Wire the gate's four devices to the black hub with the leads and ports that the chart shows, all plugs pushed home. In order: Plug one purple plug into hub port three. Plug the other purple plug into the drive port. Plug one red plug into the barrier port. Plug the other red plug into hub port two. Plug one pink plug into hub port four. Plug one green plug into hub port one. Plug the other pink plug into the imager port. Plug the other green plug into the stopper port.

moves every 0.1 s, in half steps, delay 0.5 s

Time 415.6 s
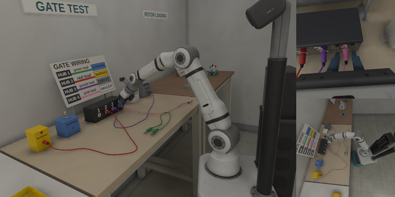C517 R446604575448579533554500584030e541525493

R531508434498462499500
R531508434500462500500
R533508433500460500500
R533508434500460500500
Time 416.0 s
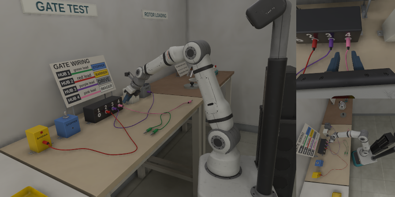C517 R455597566445578528546500589030e549520487

R535508435499462498500
R533508433501462498500
R535506433500460500500
R535508435498460499500
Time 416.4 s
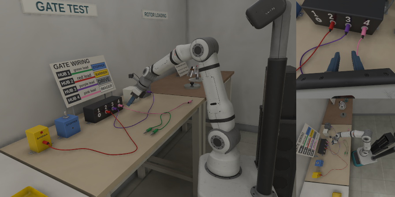C517 R461599552439579513521500598030e556518481

R535508435498462499500
R535508435500462500500
R537508434500462500500
R537508436499460498500
